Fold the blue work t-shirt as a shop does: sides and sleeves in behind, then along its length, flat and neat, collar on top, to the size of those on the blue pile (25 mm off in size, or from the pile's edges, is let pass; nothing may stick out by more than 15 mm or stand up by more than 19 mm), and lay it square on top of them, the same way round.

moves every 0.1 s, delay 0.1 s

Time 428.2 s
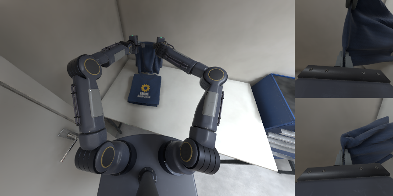C557 R519608441494535594490593465005e577588329 L485608446532534589500594465006e441567323 E500557

R498511475497501501500 L498510475497499499500
R497511476497501501500e509501497 L498511476497499500500
R497512476497501501500 L498512476497499500500
R497513477497501501500 L497513477497499500500
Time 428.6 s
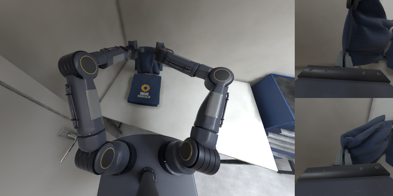C557 R518613432495538592488592462005e581586327 L484613437531536588501592461006e442560317 E500557

R496513477496502500500 L497514476496499500500
R497515477496502500500 L496515476496499501500
R497515477496502500500 L497515477496499501500
R497517476496502500500e503503500 L497517477496499501500
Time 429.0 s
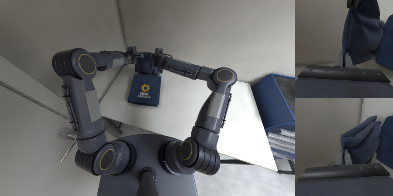C557 R517619423497542591487590458005e584586326 L482619427529541586502590456006e444555313 E500557

R497518476496502499500e503505501 L497518477496499501500
R497519478496501499500 L497519478496499502500
R497520479496501499500 L498520478496499502500
R497522478495501499500 L498521478496500502500
